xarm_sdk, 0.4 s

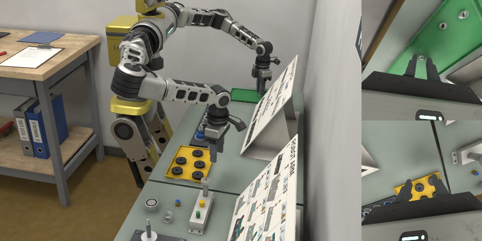R 353 -371 93, 0 0 -100, -23 -97 0, 52. L 473 294 30, 0 0 -100, 45 -89 0, 24. Base. Camera 476 -1458 821, -19 85 -48, 98 21 -1
right.set_servo_cartesian([353.3, -371.0, 92.7, -179.9, -0.1, -13.0])
right.set_gripper_position(403)
left.set_servo_cartesian([473.3, 294.2, 30.1, 179.9, 0.1, 27.0])
left.set_gripper_position(188)
base.move(0.0, 0.0, 0.0)

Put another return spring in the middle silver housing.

right.set_servo_cartesian([353.2, -371.0, 92.7, -179.9, -0.1, -13.0])
left.set_servo_cartesian([473.6, 294.0, 24.2, 179.8, 0.0, 27.0])
base.move(0.1, 0.0, 0.0)
